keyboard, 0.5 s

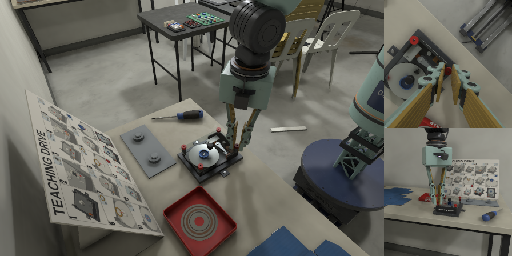R 126 505 479, 0 100 0, 93 0 -36, 15. Base. Camera 1360, -2 68 73, 100 3 0

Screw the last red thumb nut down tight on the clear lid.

> e44 x7
